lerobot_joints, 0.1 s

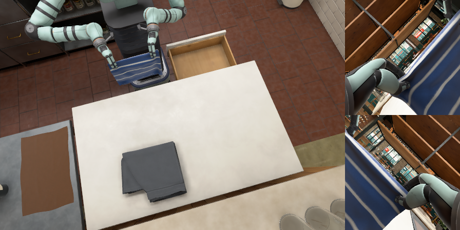R joints 46 65 -62 137 14 -82 110, 468 -156 1042, 61 11 -78, 77 14 62, 0, tips 14 34 103, 19 46 105, 4 45 104. L joints 22 16 -34 129 8 -81 59, 470 51 1042, 61 -15 -78, -76 18 -62, 0, tips 13 -33 103, 18 -46 105, 3 -44 104. Torso joints 306. Base. Camera 1081 6 1943, -28 5 -96, 30 95 -4
{"right_j1.pos": 46.1, "right_j2.pos": 64.8, "right_j3.pos": -61.5, "right_j4.pos": 137.4, "right_j5.pos": 13.6, "right_j6.pos": -82.1, "right_j7.pos": 110.1, "right_grip.pos": 0, "right_thumb_x.pos": 14.0, "right_thumb_y.pos": 33.7, "right_thumb_z.pos": 103.2, "right_index_x.pos": 18.6, "right_index_y.pos": 46.2, "right_index_z.pos": 105.4, "right_middle_x.pos": 3.6, "right_middle_y.pos": 45.4, "right_middle_z.pos": 104.4, "left_j1.pos": 22.2, "left_j2.pos": 16.1, "left_j3.pos": -33.7, "left_j4.pos": 129.2, "left_j5.pos": 7.8, "left_j6.pos": -81.4, "left_j7.pos": 58.6, "left_grip.pos": 0, "left_thumb_x.pos": 13.4, "left_thumb_y.pos": -33.0, "left_thumb_z.pos": 103.1, "left_index_x.pos": 17.5, "left_index_y.pos": -45.6, "left_index_z.pos": 105.1, "left_middle_x.pos": 2.9, "left_middle_y.pos": -43.7, "left_middle_z.pos": 104.2, "t1.pos": 305.9, "forward.pos": 0.0, "left.pos": 0.0, "turn_left.pos": 0.0}

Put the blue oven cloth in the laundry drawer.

{"right_j1.pos": 46.5, "right_j2.pos": 61.1, "right_j3.pos": -61.5, "right_j4.pos": 138.1, "right_j5.pos": 15.7, "right_j6.pos": -86.5, "right_j7.pos": 109.2, "right_grip.pos": 0, "right_thumb_x.pos": 17.0, "right_thumb_y.pos": 62.5, "right_thumb_z.pos": 87.2, "right_index_x.pos": 15.6, "right_index_y.pos": 24.3, "right_index_z.pos": 93.5, "right_middle_x.pos": 3.8, "right_middle_y.pos": 37.6, "right_middle_z.pos": 100.0, "left_j1.pos": 20.1, "left_j2.pos": 17.8, "left_j3.pos": -31.9, "left_j4.pos": 132.1, "left_j5.pos": 9.9, "left_j6.pos": -82.7, "left_j7.pos": 57.9, "left_grip.pos": 0, "left_thumb_x.pos": 16.5, "left_thumb_y.pos": -61.1, "left_thumb_z.pos": 87.9, "left_index_x.pos": 16.4, "left_index_y.pos": -24.3, "left_index_z.pos": 93.9, "left_middle_x.pos": 4.4, "left_middle_y.pos": -35.2, "left_middle_z.pos": 99.5, "t1.pos": 305.9, "forward.pos": -0.1, "left.pos": 0.3, "turn_left.pos": 0.0}
